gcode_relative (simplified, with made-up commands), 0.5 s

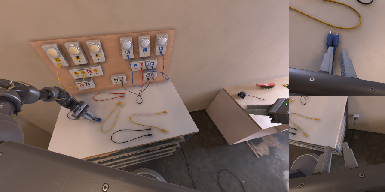R 486 -389 333, 44 48 -76, 74 -67 1, 25. L 420 469 31, -8 -66 -75, -99 11 1, 16. Base. Head 12 50. Camera 126 17 744, 63 14 -77, 21 -98 0

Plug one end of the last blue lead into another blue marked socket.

T2 G91 G1 X-0.4 Y0.1 Z-9.7 A0.0 B-0.3 C-0.1 S54.4
